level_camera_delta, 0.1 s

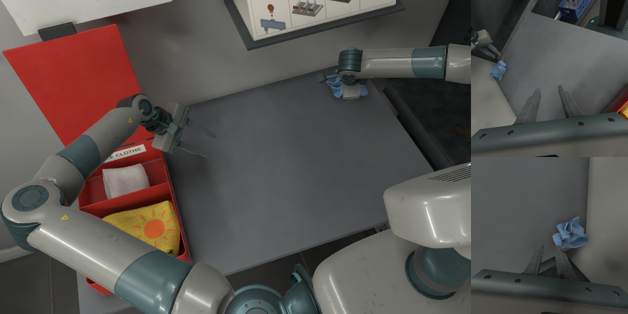R 332 1002 902, 23 89 40, 7 -43 90, 30. L -132 916 648, 57 80 16, -36 42 -83, 47. Base. Camera 1126, -5 83 55, 100 6 0

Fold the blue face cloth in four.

R485505518505504498500 L518501485490488482500 B500500500
